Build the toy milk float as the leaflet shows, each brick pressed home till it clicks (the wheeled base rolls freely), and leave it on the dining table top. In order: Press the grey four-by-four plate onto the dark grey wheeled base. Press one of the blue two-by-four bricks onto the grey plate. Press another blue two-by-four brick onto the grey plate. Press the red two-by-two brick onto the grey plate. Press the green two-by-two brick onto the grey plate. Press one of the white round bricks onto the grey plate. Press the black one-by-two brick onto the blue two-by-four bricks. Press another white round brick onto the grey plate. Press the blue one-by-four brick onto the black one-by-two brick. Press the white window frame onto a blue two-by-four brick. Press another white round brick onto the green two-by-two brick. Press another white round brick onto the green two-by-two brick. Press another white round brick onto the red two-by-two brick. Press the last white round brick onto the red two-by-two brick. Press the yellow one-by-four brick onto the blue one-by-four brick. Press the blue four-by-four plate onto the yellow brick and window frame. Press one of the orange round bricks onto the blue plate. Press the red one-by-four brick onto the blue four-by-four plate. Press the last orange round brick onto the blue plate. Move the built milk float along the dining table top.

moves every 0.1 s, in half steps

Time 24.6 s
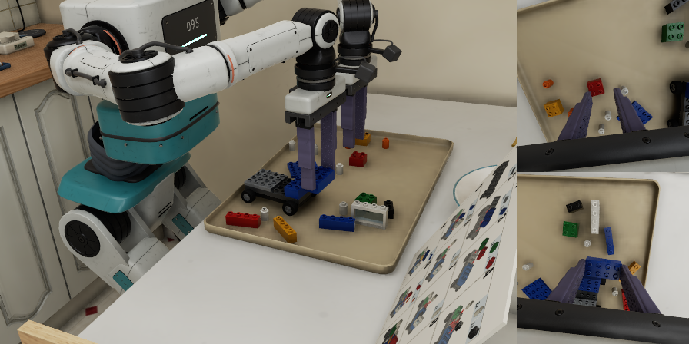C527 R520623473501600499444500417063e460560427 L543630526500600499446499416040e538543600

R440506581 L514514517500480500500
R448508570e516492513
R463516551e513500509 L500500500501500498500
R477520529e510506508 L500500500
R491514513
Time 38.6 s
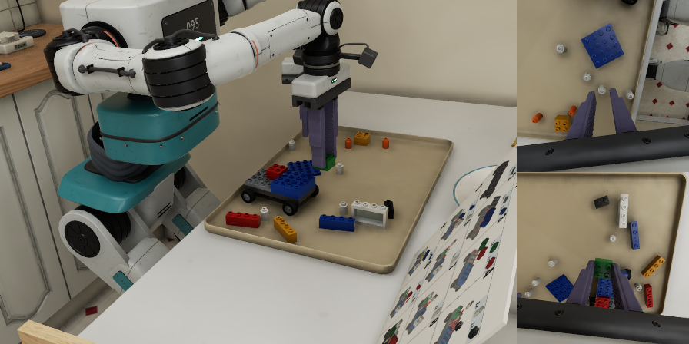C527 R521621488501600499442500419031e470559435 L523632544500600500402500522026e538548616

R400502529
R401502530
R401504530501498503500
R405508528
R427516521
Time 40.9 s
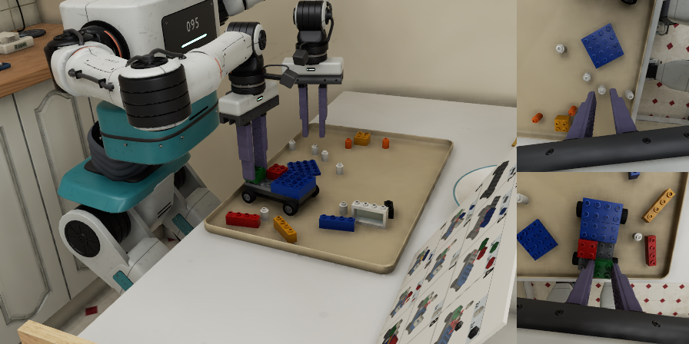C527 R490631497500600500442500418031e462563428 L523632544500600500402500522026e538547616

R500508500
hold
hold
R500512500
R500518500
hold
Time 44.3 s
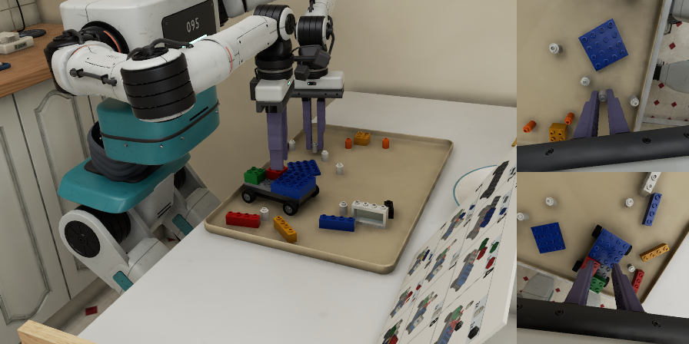C527 R502623493499600500478500402034e464560429 L524640544500600500402500522014e539552615

R587502466501416498496 L481436476500508500500e495464479
R587500466499414497493 L465418456500514500500e495452456
R589500467499414497500 L449428435500520500500e495456426
R589500467501416498500 L438452422502524501500e495468406
R590502465501416498500 L434478416500526500500e491482395
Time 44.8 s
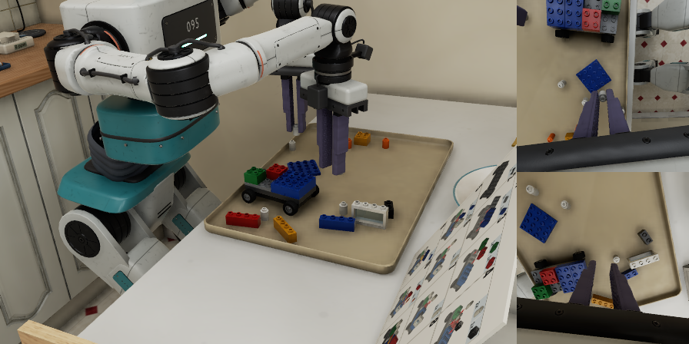C527 R529624482499600501562501422027e470562435 L511622528501600501408500538014e538541600

R590504465499416497500 L434494416499526502500e488494397
R589522467499416497500 L434500416499524502500e482500399
R584540468499420497500 L439504421497522501500e478504408
R566538475500438496500 L452514437497518501500
R543528485499458497500 L469524460497512501500
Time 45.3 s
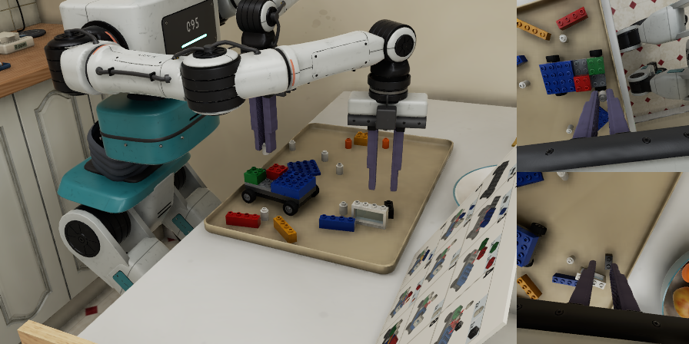C527 R549630475499600501597501476027e480565446 L496623509500600501417499556014e532541573

R523516492497478496500 L486528481497506501500
L497526494
L500514500
hold
hold
L500500500
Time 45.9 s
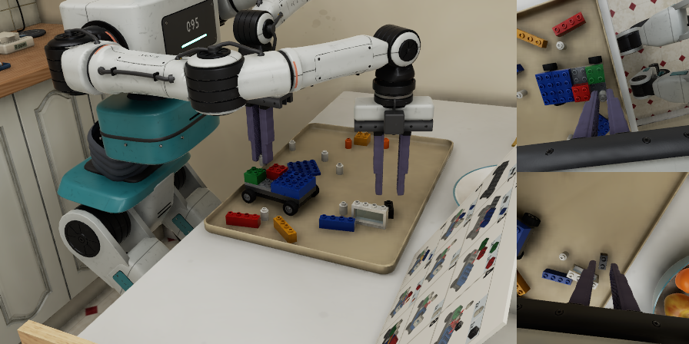C527 R552632474500600500599500485027e481566448 L494628507500600500418500558014e532544570

hold
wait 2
L500508500
L499516502
L499512502
L502506501
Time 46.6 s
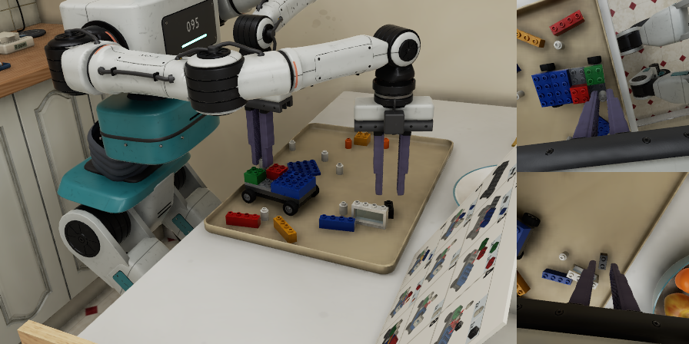C527 R552632474500600500599500485027e481566448 L494630507500600500418500558014e532545570

L502508501
L500508500
hold
hold
hold
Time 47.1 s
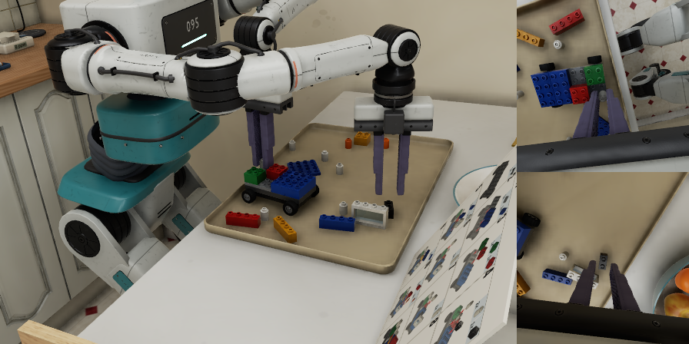C527 R552632474500600500599500485027e481566448 L494631507500600500418500558014e532546570

L500498500
L500494500
L500494500
hold
hold
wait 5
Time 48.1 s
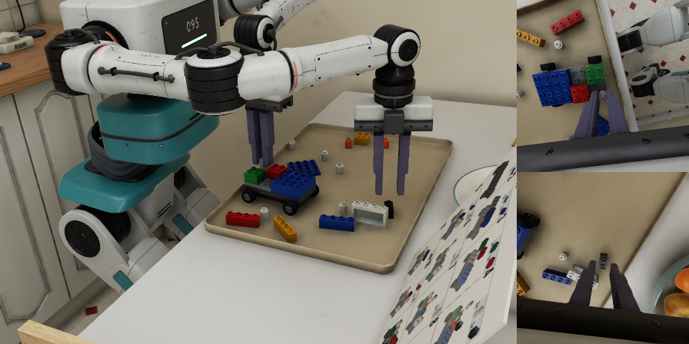C527 R552632474500600500599500485027e481566448 L494630507500600500418500558014e532545570

L499500497
L499502497
L500504500
L500506500
L500508500
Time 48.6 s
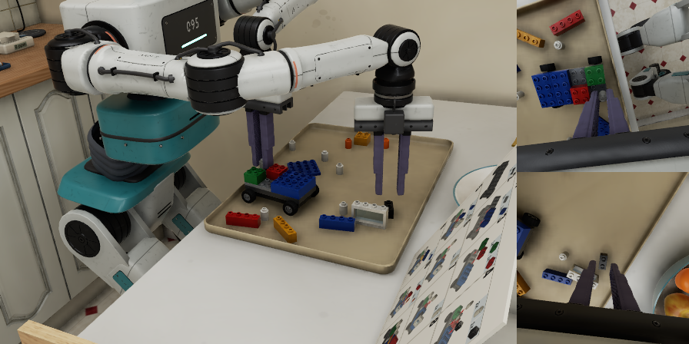C527 R552632474500600500599500485027e481566448 L494631507500600500418500558014e532546569

hold
hold
hold
L499506502
L500510500
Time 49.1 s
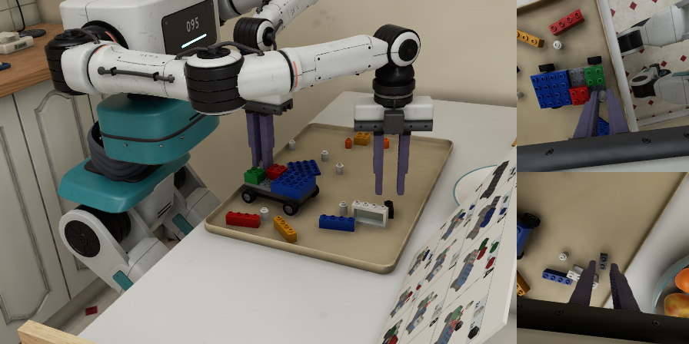C527 R552632474500600500599500485027e481566448 L494632507500600500418500558014e532546569

hold
hold
hold
R500528500 L499502502
R502554501 L499500502
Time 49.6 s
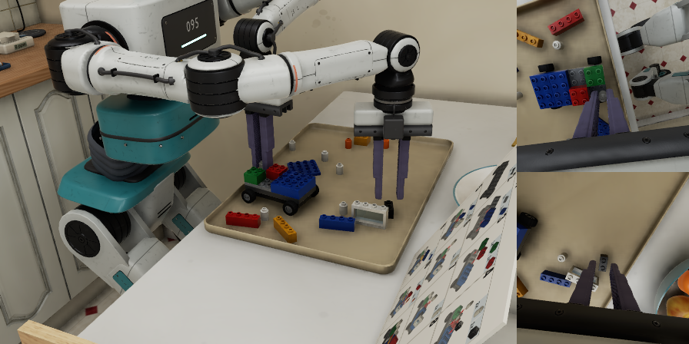C527 R552636474500600500599500485027e481567448 L494632507500600500418500558014e533547569

R502548501
R500526500
R500510500
hold
R500500500500500500474 L500500500500500500510
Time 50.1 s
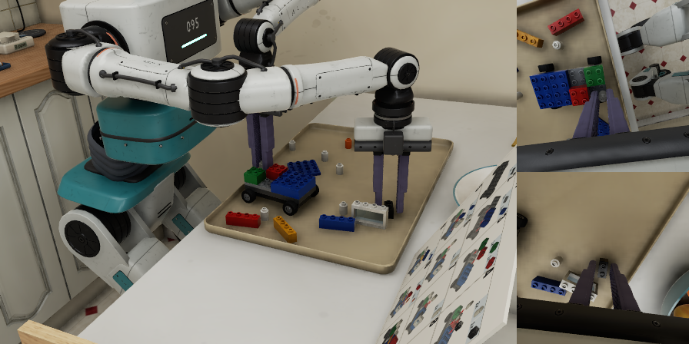C527 R552641474500600500599500485027e481571448 L494632507500600500418500558014e533546569

L500500500500500500508
hold
hold
hold
hold
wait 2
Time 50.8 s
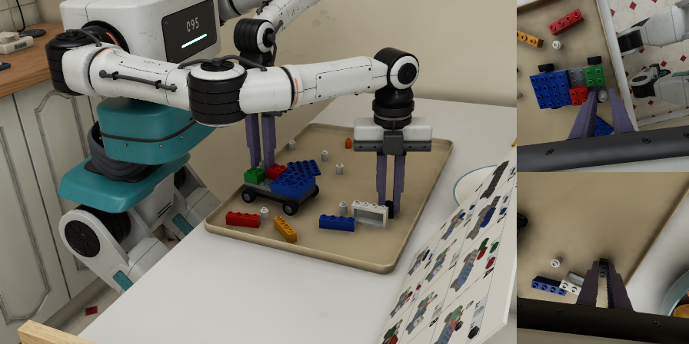C527 R552641474500600500599500485015e481571448 L494632507500600500418500558022e533547569

L500482500e495484502
R500496500 L502466501
R500482500 L505464503
R495464502 L513470509500496500500
R474436511500508500500 L537482532501488498500
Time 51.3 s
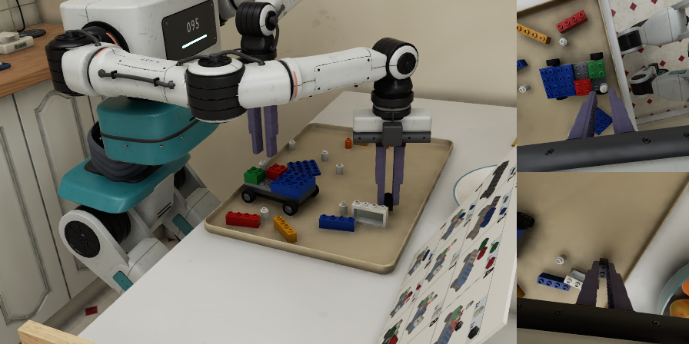C527 R551637474500600500599500485015e481569447 L495625508500600500418500557022e532542572

R447420521502516501500 L563494555500478500503
R423434528502522501500 L581500572500472500500e527500597
R406460535501528503500 L591506580502470501500e520502605
R397482537501530503500 L594522579502470501500e515514602
R396496539501530503500 L590538577500472500500e510524594
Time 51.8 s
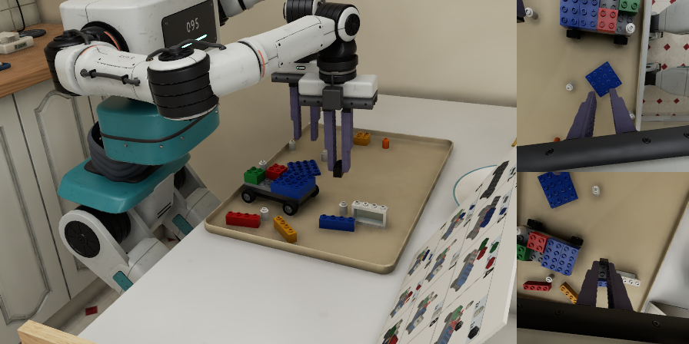C527 R527623483502600500592498461015e471562435 L520627529499600499405500531025e538544598

R397504537501530503500 L568538560501478498500
R403506536501530503500 L545528538503484499500
R426514528503524504500 L523514517
R451520519503514504500 L508504507501498498500
R474516511501506503500
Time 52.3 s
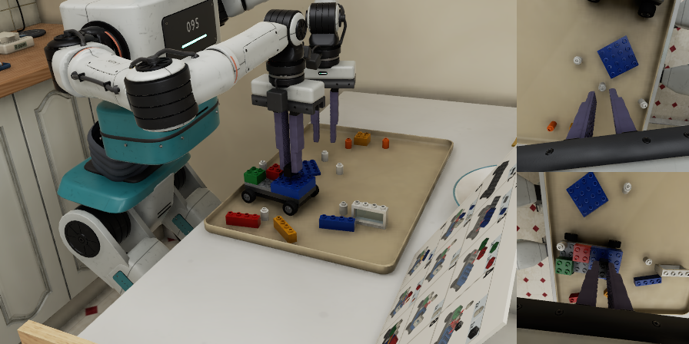C527 R507626490500600500582500443015e464564429 L529632537500600500402500522025e539548609

hold
hold
hold
hold
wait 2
R500502500500502500500
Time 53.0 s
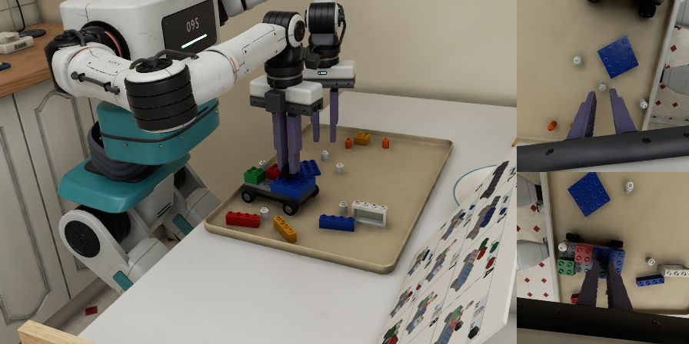C527 R507626491500600500582500443015e464564429 L529632537500600500402500522025e539547609

R500504500
R500506500
R500506500
R500508500
R500510500e500498500
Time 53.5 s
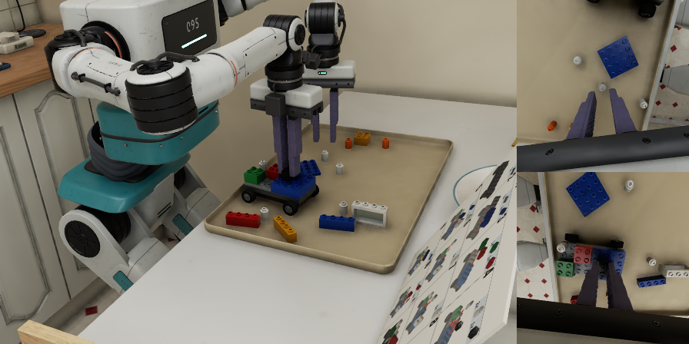C527 R507628491500600500582500442015e464565429 L529632537500600500402500522025e539547609

R500512500
R500514500
hold
L501500498
hold
